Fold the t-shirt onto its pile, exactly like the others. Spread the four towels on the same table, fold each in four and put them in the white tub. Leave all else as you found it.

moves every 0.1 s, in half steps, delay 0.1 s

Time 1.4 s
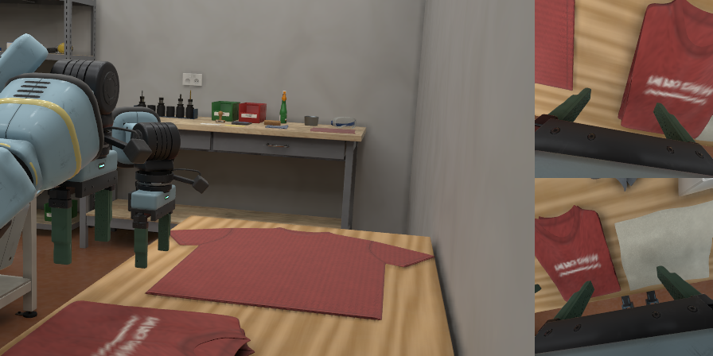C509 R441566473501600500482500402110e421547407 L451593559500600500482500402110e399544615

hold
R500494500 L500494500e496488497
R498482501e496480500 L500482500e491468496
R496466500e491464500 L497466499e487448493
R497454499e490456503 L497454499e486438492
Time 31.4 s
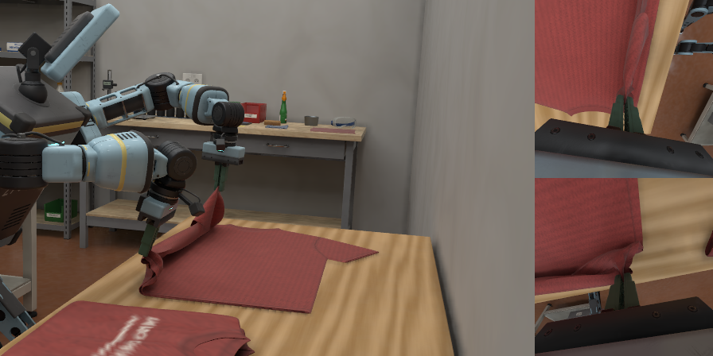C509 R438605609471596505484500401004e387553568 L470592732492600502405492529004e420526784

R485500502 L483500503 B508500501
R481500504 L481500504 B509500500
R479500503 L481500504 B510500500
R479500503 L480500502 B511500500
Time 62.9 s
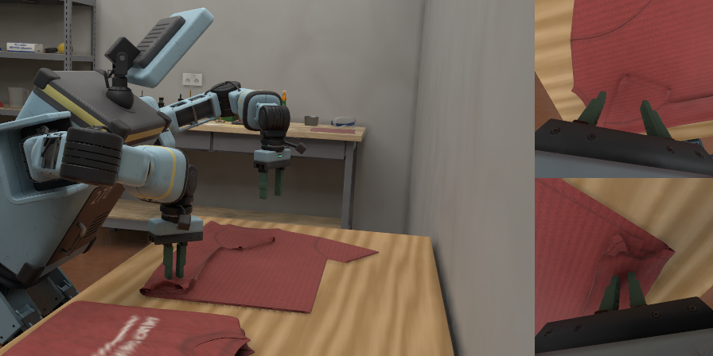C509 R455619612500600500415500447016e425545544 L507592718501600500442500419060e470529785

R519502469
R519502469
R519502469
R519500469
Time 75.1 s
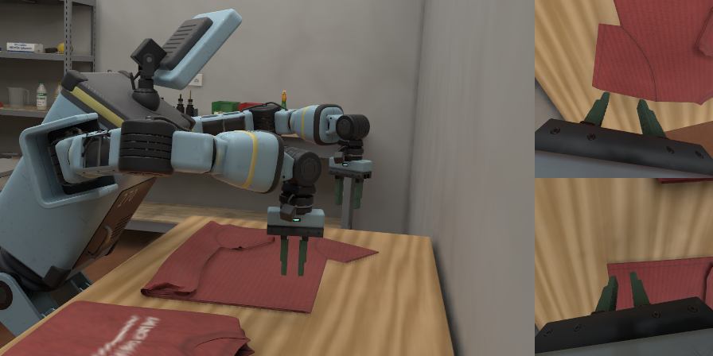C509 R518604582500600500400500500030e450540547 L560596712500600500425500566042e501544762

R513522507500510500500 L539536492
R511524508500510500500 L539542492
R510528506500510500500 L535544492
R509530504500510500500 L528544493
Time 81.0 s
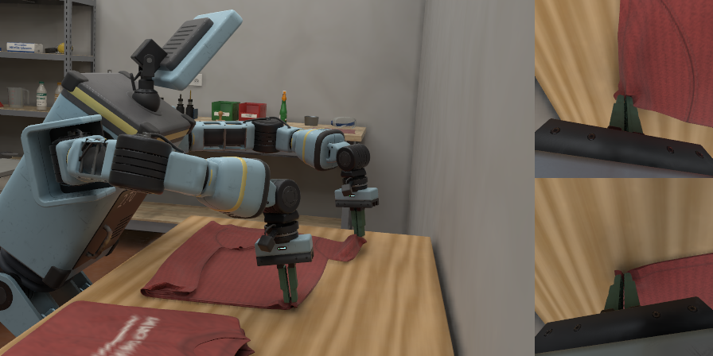C509 R518619586520598497403521516004e447547544 L568615711516599497420515558002e502553762

R489484501495500480500 L477466504496488484500
R488486502496500481500 L472466504494488485500
R487488501497500483500 L470468503494488485500
R485488502497500483500 L468468504493488483500
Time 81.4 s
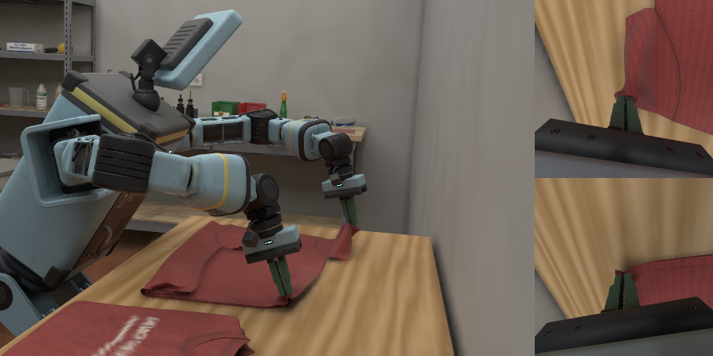C509 R515616586535593494408535515004e441547540 L563607712529596495417527549002e498548772

R483488503496500481500 L464470506493488483500
R483488503496500481500 L463472507494488485500
R483490503497500483500e475500489 L462476505492488486500
R485494502498500485500 L462480505492488486500
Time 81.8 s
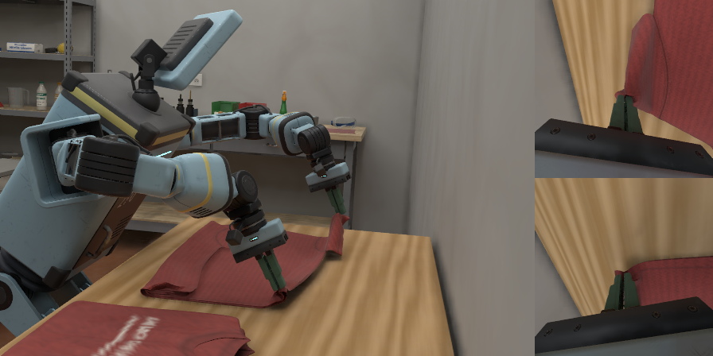C509 R512613587548587492414548514004e434548537 L555600713541591494417540540002e492546781

R485496502498500485500 L462482505493490488500
R482498501498500488500 L459484505492492491500
R483496503498500488500 L459486505492490491500e478494526
R483496503498500488500 L458486507492490491500
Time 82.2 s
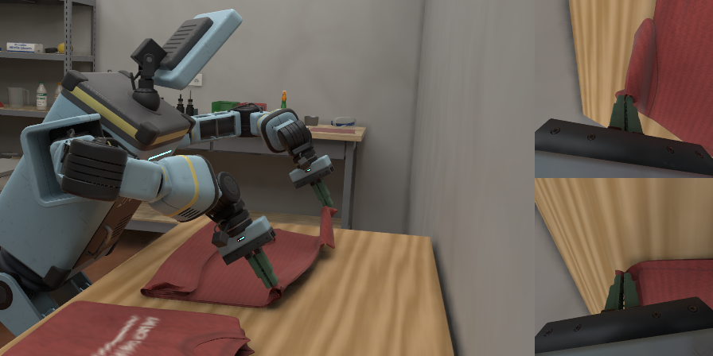C509 R508612587557582491419558513004e430549534 L546596714550586492419550530002e487546788

R481496504499500489500 L456486507493492492500
R481496504499500489500 L456490507493492492500
R485498502497500490500 L460492506493492492500
R487498501498500492500 L463494504493492492500
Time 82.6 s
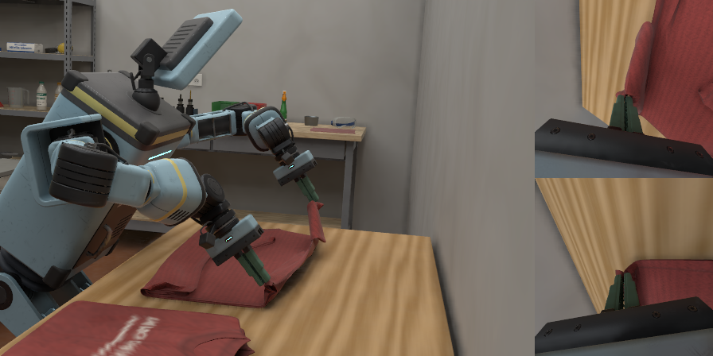C509 R504611588564576489425565512004e425551533 L536593716557582491421557522002e482545794

R489498501499500494500 L471498505494494494500
R492500502499500494500 L479500503498496497500
L489500501499498498500
hold
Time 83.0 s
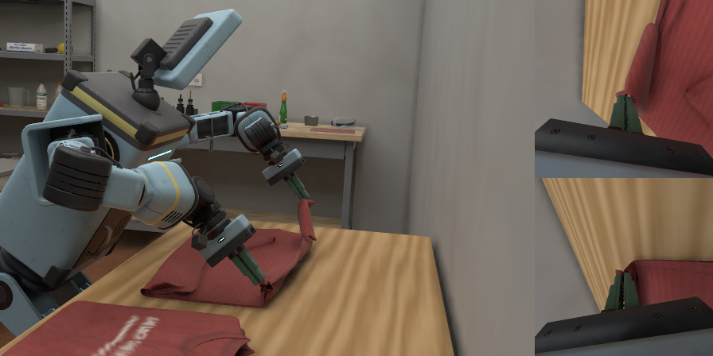C509 R502610588568573489428569511004e423552532 L531593717561579491423561517002e479546797

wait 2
L500500500
hold
L502500499 B499500500
R504500500 L504500500 B498500500
R506500499 L504500500 B497500500
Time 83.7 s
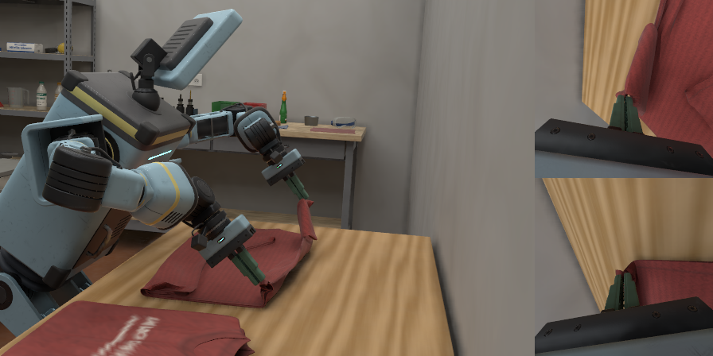C509 R502611588568573488428569511004e423553532 L531593717561579490423561517002e479546797

R506500499 L506500499 B496500500
R508500498 L510500497 B495500500
R512500498 L512500498 B494500500
R513500499 L513500499 B493500500
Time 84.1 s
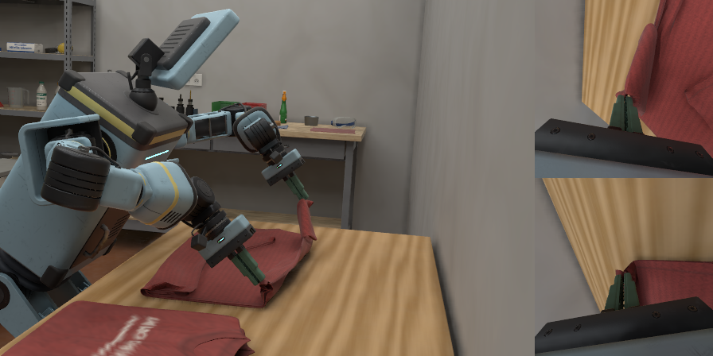C509 R502610588568573488428569511004e422552533 L531593717561579490423561517002e478547797

R515500498 L513498499 B493500500
R516500496 L517498497 B492500500
R519500496 L520500495e507492492 B491500500
R520498495e511492503 L519500496 B489500500
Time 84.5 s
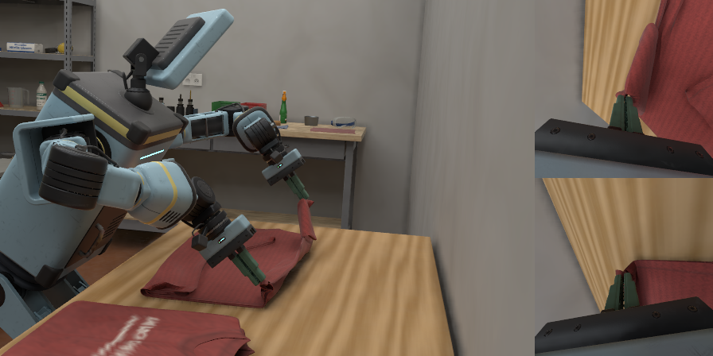C509 R502611588568573488428569511004e421552534 L531593717560579490423561517002e476547796

R520498495e511486503 L521498497 B488500501
R521498497e511492503 L523498496 B488500501
R526500497 L525500495 B488500500
R528502496 L527502494 B487500500
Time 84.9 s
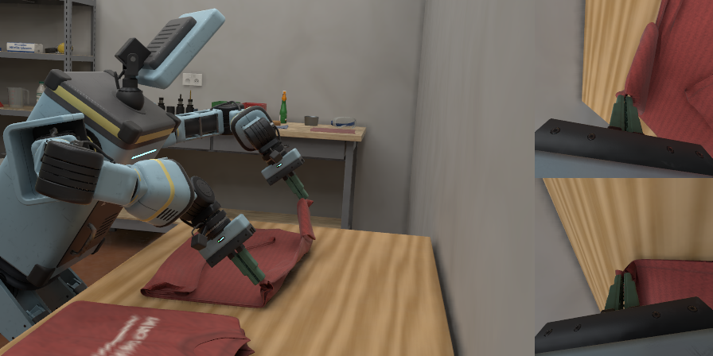C509 R502610588568573489428569511004e419551536 L530593717561579491423561517002e472545795

R528500496 L528500496 B486500500
R527500494 L526498497 B485500500
R529500495 L528498496 B485500500
R529500495 L531500494 B485500500
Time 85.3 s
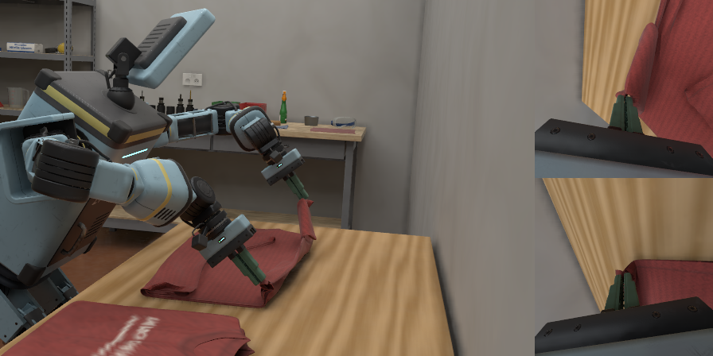C509 R502610588568573489428569511004e416550538 L530593717560579491423561517002e468545794

R531500494 L534500495 B484500500
R531500494 L532500496 B484500501
R531498494e519492510 L529498495 B484500501
R534500495e519490510 L531500494 B483500500
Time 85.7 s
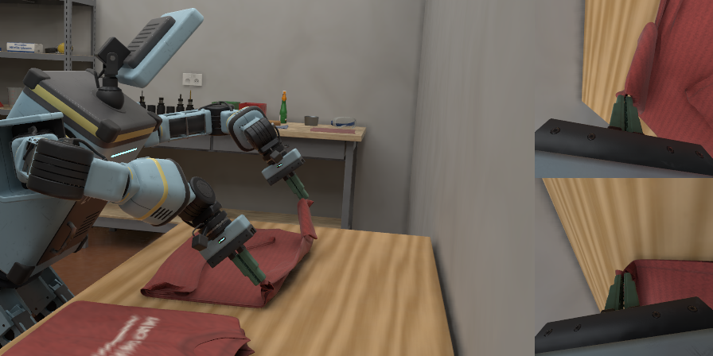C509 R502610588568573489428569511004e413550541 L530593717560579491423561516002e464546792

R534500495 L534500495 B483500500
R531500494 L532500496 B483500500
R532500496 L534500495 B483500500
R532500496 L534500495 B483500500
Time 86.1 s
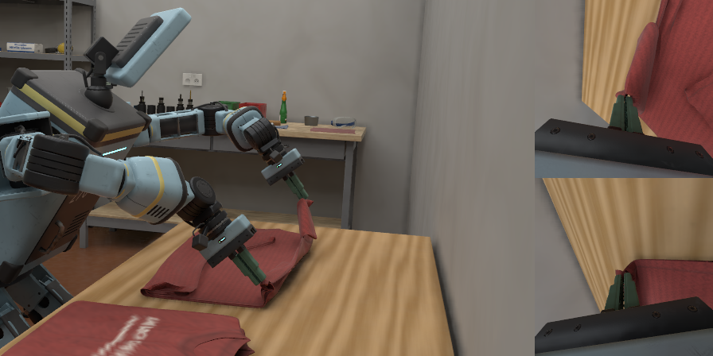C509 R502610588568573489428569511004e410549545 L530593717560579491423561516002e459546790

R532498496 L532498496 B484500501
R531498494 L531498494e512492480 B484500501
R531500494 L532500496 B484500500
R531500494 L531500494 B484500500
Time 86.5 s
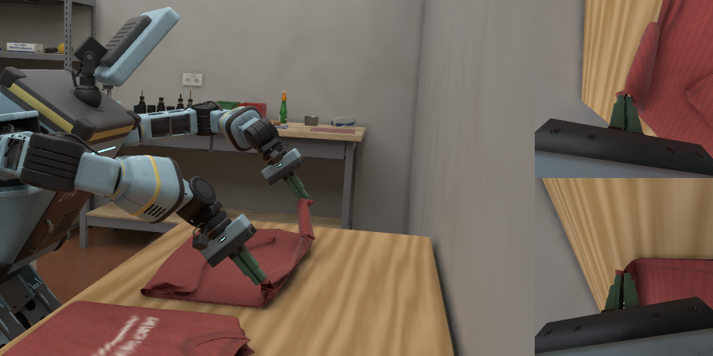C509 R502610589568573489428569511004e408549548 L530593717560579491423561516002e454546787

R529500495 L529500495 B484500500
R529500495 L529498495 B485500500
R529500495e516494512 L530500497 B485500500
R528500496e517492514 L528500496 B486500501
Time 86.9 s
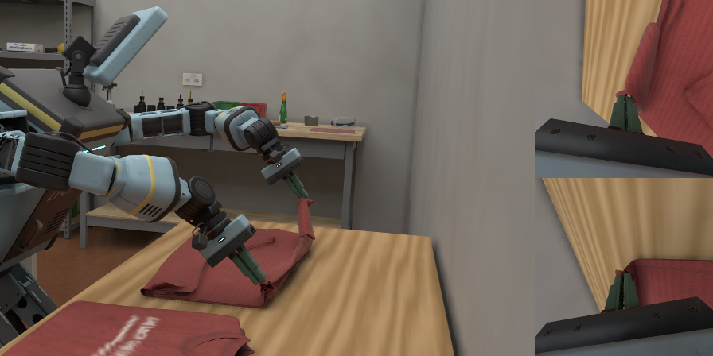C509 R502610589568573489428569511004e404549552 L530592717560579491423561516002e450546784

R525500495 L526500497 B487500500
R524500498 L525498495 B487500500
R523502496 L523502496 B488500500
R523500496 L521498497 B489500501
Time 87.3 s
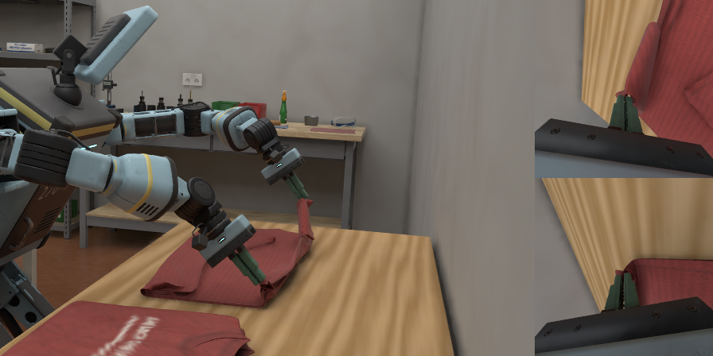C509 R502611589568573489428568511004e402548556 L530593718560579491422561516002e446546781

R520500495 L520500495 B490500500
R519500496 L519500496 B490500500
R517500497 L517500497 B491500500
R514498497 L515500498 B492500500
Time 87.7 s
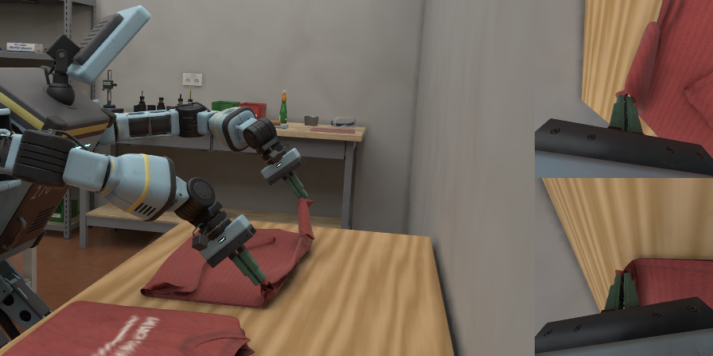C509 R502611589568573489428569511004e400549559 L530593718560579491422561516002e443547779

R514500497 L515500498 B493500500
R512502498 L512500498 B494500500
R509500500 L510500497 B495500500
R506500499 L506500499 B496500500
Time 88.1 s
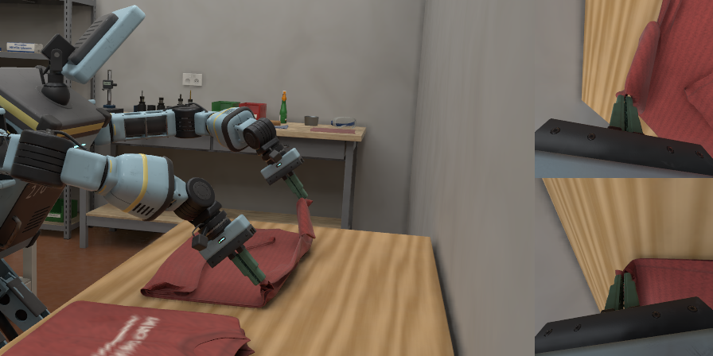C509 R502610589568573489428569511004e399549561 L530593718560579491422561516002e441547777

R504500500 L504500500 B497500500
R504500500 L504500500
hold
hold
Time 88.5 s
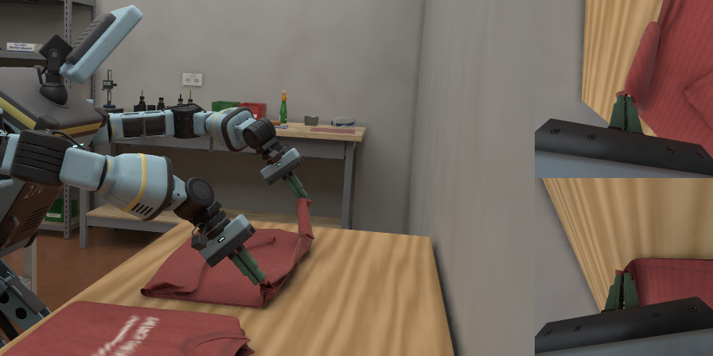C509 R502610589568573489428569511004e398549562 L530593718561579491423561516002e440547776

hold
hold
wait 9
R498500501 L489500501497498499500
R496500500499500498500 L479500503496496497500
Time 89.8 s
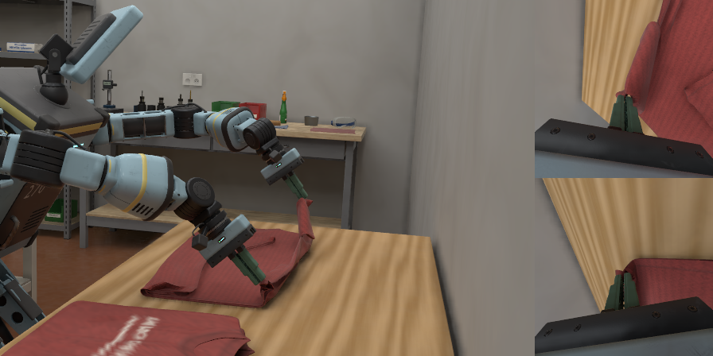C509 R502610589568573489428569511004e399549562 L530593718561579491423561516002e440547776

R491498500500500496500 L471498505496494497500
R489498501 L463500504495494498500
R489498501501500497500 L459500505492494498500
R490498503500500496500 L457502506491492496500
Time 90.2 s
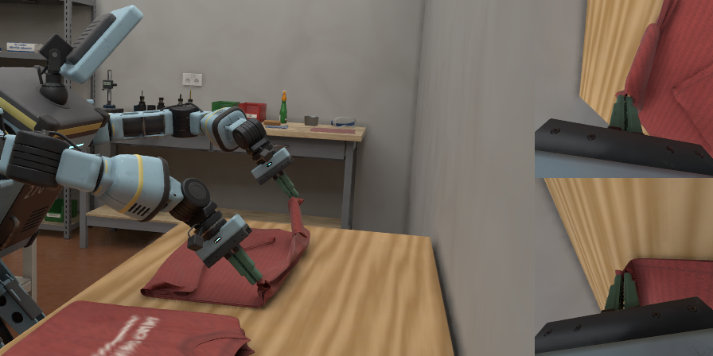C509 R500610589569571489430570511004e397550561 L522593719563577490423563510002e438548782

R489500501500500496500 L456502507491492496500
R488500500500500496500 L456500504492492498500
R488500500 L456502504492492498500e484494525
R489500501501500497500 L457504506492492498500e482498529
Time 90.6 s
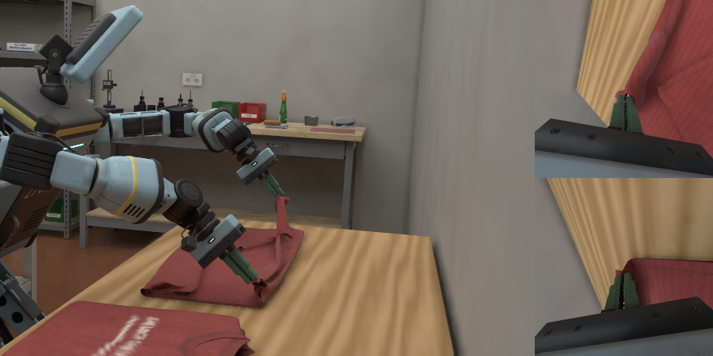C509 R498610589572569489432572511004e395550559 L513593720565575489425566501002e434549790

R491500500 L457506508492492498500
R489504501499500498500 L456512507493492499500
R489500501 L456512504492492498500
R487506501 L456518507492492498500
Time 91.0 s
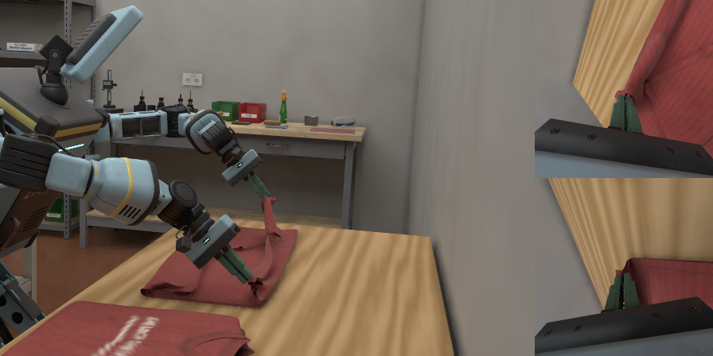C509 R495610590573568489433574511004e393551557 L503594722568573489426567492002e430549796

R489504501 L458520507492492498500
R489504501499500498500 L462522505493492499500
R489506501 L466526505491490500500
R488508500 L468528504491490500500
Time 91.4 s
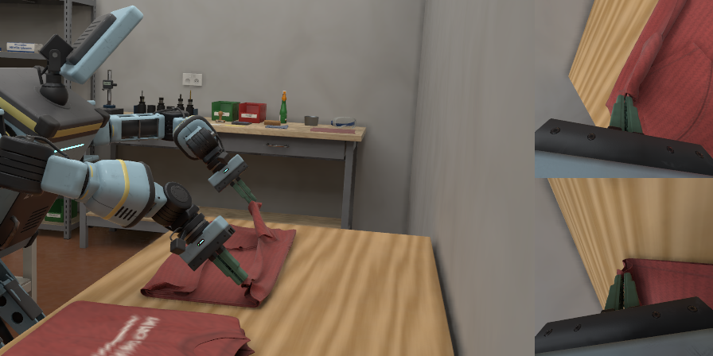C509 R493611590573567488434574511004e391552556 L494599723569571489428567483002e426553800

R488508500 L472532504489488501500e494512506
R488508502 L476538502488486502500
R487508501 L478542501487486501500
R488510500 L479542503487488501500
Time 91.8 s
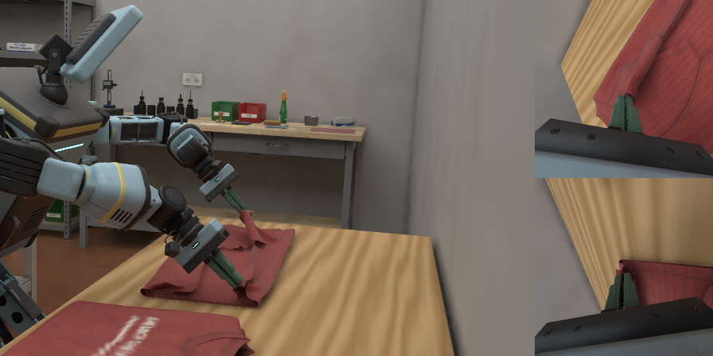C509 R490613590573567488434574510004e390553555 L488606724570571489430565470002e425556802

R491510500 L480536505488490502500
R492510502 L481532504490490503500
R494508501 L485524502494492501500
R496506500 L491518500496496500500
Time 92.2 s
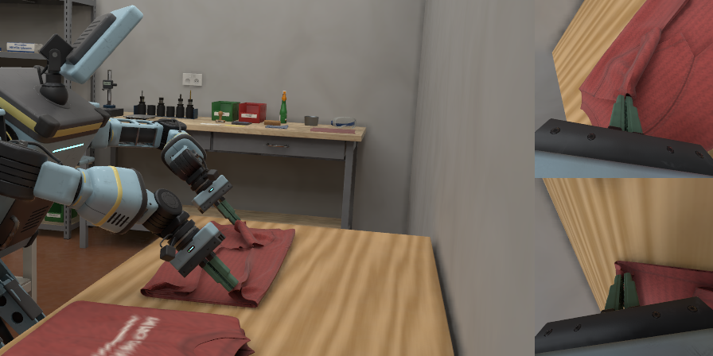C509 R488615591573567488434574510004e389554554 L483614724570571489432561459002e423562804

R498504501 L496510500
hold
R500500500
hold
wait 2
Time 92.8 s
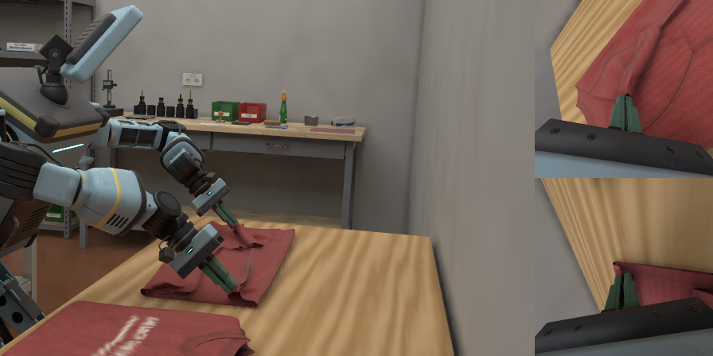C509 R488616591573567488434574510004e389554554 L483616724570571489432560458002e423563804

R500500500500500500516 L500500500500498500518
hold
hold
hold
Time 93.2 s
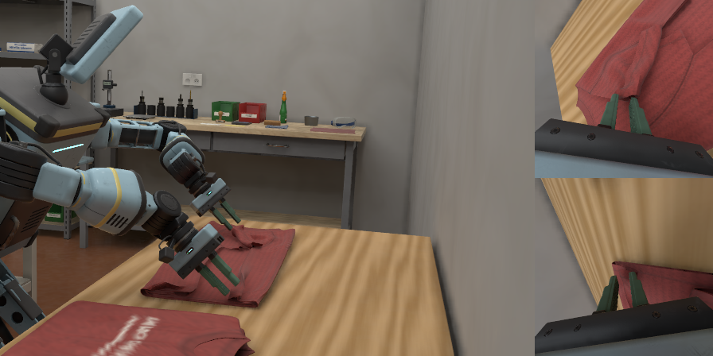C509 R488616591573567488434574510020e389554554 L483616724570571489433560457020e423563804

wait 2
R498498501 L497498499
R488492502 L488492502
R477484504e485488490 L477484504
R474478503498498501500e483482491 L475478505498498501500e493484508
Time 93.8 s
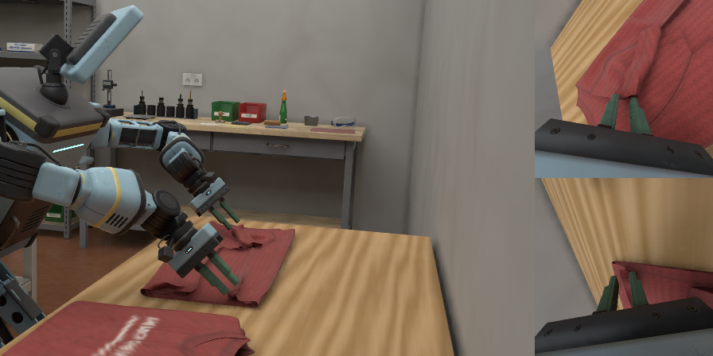C509 R487615591573567488434574510020e388554553 L481615725570571489433560457020e423563804

R480476505496494505500 L480476505496494505500e496480505
R490476503492486511500 L489478501491484512500
R499480503487478519500 L498482501487476519500
R507480505486476519500 L507480501486474519500
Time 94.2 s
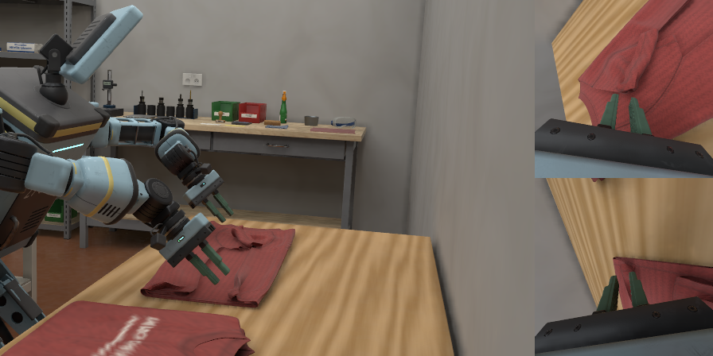C509 R482610592571570490430572504020e385550552 L477610725567573491433555450020e422560805

R508482507486478519500 L511482499485474518500
R505490504491486512500 L506490499491484512500
R501496502 L502496499
hold
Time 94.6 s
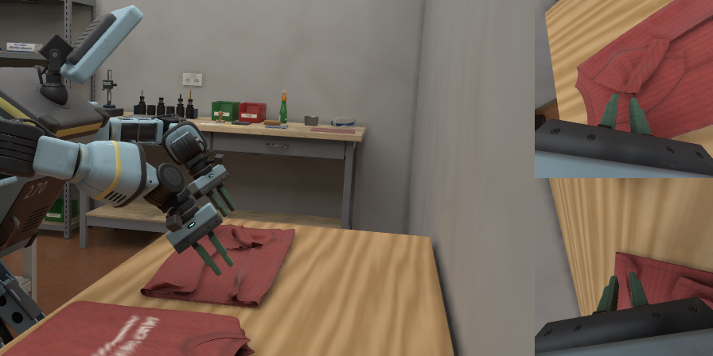C509 R484606593563578493422562486020e388544554 L479607725559581494437542435020e424558803

hold
R506494503493490508530 L507494501495488507540
R511486508486478517500 L515486498488476516500
R514484508486476519500 L518486495483472519500
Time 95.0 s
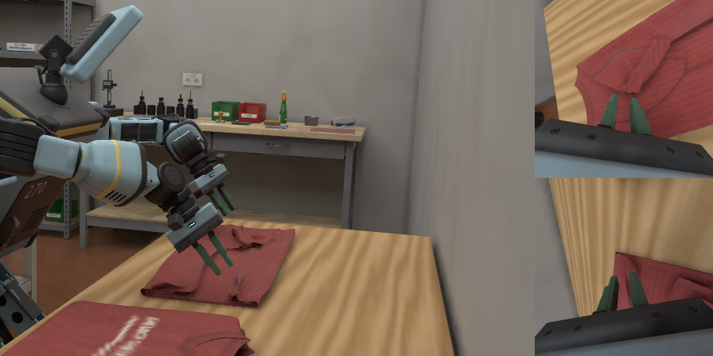C509 R484606593561579494421559482025e389543555 L479606725557582495438539432027e425558802

R513488507486476519500 L518488495483474519500
R513490507486476519500 L519490496486474519500
R514492508486476519500 L519492496486472519500
R514496508486474519500 L518496495485472518500
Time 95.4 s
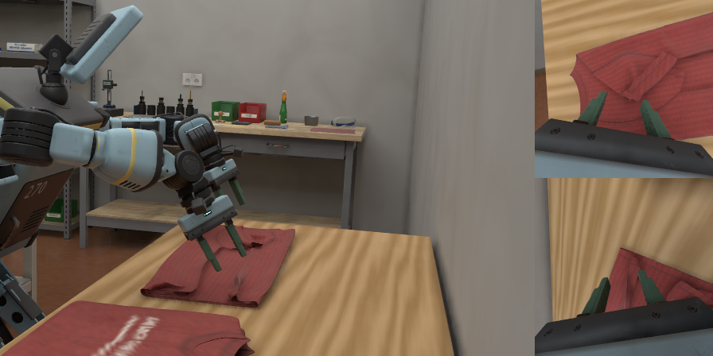C509 R487603595549587495419544461050e394539560 L483603724545589496450521416060e428557798

R511498508487474519500e528490530 L518498495486472517500
R511500508492474518500 L519500494491470517500
R511500508495472516500 L520500495495468516500
R511504508495472516500 L521502493497468515500e521492468
